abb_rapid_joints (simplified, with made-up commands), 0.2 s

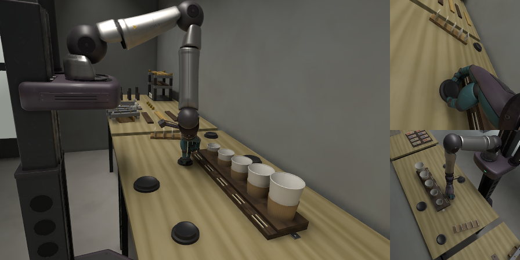R joints 2 70 -17 111 -73 -52 7, 418 1 26, 0 0 -100, 50 87 0, 43, tips 15 19 124, 24 77 125, 6 76 125, -10 40 61, -21 40 55. Torso joints 876. Base. Camera 68 -852 448, 39 87 -30, 92 -39 7
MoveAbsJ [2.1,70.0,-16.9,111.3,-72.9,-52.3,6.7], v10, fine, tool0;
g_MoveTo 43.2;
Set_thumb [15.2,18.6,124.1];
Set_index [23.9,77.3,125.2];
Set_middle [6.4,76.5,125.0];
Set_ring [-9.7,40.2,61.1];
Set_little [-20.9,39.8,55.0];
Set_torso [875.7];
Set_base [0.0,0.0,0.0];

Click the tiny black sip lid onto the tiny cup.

MoveAbsJ [1.1,65.5,-17.7,112.4,-76.0,-51.5,11.4], v150, fine, tool0;
g_MoveTo 28.3;
Set_thumb [15.4,25.9,123.2];
Set_index [22.9,73.4,125.1];
Set_middle [6.3,71.7,124.0];
Set_ring [-9.8,40.2,58.8];
Set_little [-20.8,39.8,53.5];
Set_base [-0.1,-0.1,0.0];
